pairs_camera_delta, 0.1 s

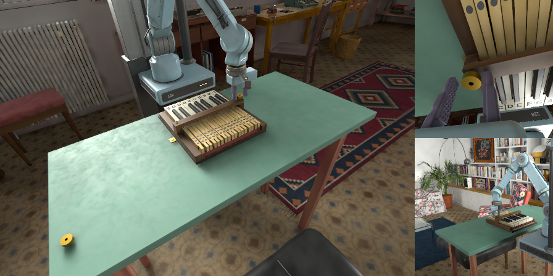R 105 -155 793, 7 77 64, -88 35 -33, 39. Base. Camera 479, -8 -77 -63

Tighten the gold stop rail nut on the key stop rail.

position x=+4 y=-1 z=+1 rotation rx=-0.3 ry=-2.7 rz=-2.2 grip=-17 | base forward=+0 left=+0 turn_left=+0.0
